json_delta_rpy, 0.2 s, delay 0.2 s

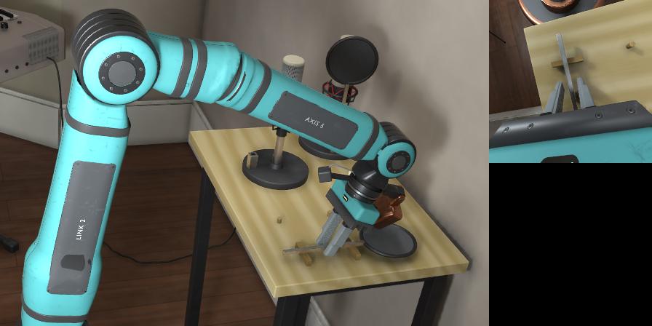R 575 56 24, -37 -5 -93, -14 99 0, 26. Camera 50 -1130 944, 23 83 -51, 97 -20 12

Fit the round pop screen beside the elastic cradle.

{"arm": {"position": {"x": 0.0, "y": -0.1, "z": 4.9}, "grip": 0.00}}
